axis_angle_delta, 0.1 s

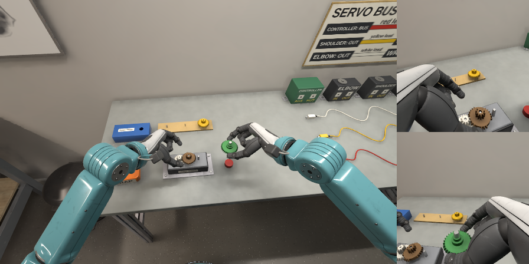R 443 -124 886, 12 70 -71, 99 -16 0, 25, tips 15 20 124, 14 76 125, 6 44 65. L 458 24 851, 0 -62 -79, -100 -1 0, 38, tips 15 -10 124, 15 -83 125, 6 -44 74. Base. Camera 151 -7 1335, 62 -5 -79, -9 -100 0

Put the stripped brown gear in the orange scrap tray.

right position: 0.1 0.0 0.0; gripper: 1.1; thumb: 0.1 1.9 -0.4; index: 0.2 -1.9 -0.4; middle: 0.0 0.1 -0.2
left position: 0.0 -1.5 -1.5; rotation: 0.58 -0.50 0.64 0.1; gripper: 3.8; thumb: 0.0 0.0 0.0; index: 0.0 0.0 0.0; middle: 0.0 0.0 0.1
base: 0.0 0.0 0.0
